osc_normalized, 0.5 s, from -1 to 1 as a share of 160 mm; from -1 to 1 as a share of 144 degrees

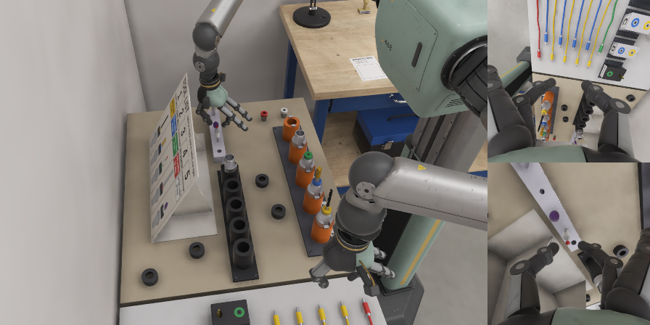R 527 -277 978, -8 5 -100, -86 50 9, 30, tips 0 -25 145, 23 103 129, 0 22 146, -23 102 129. L 413 398 1133, -1 -1 -100, 100 0 -1, 40, tips 0 30 145, 23 -102 129, 0 -28 146, -23 -103 129. Base. Camera 706 761 1951, -17 -65 -74, -97 24 1

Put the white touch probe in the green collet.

[-0.002, 0.006, -0.289, 0.000, 0.000, 0.000, 0.62, 0.000, 0.023, 0.006, 0.000, 0.006, 0.001, 0.000, -0.032, 0.004, 0.000, 0.001, -0.007, 0.000, 0.000, 0.000, 0.000, 0.000, 0.000, 0.36, 0.000, 0.000, 0.000, 0.000, 0.000, 0.000, 0.000, 0.000, 0.000, 0.000, 0.000, 0.000, 0.000, 0.000, 0.000]
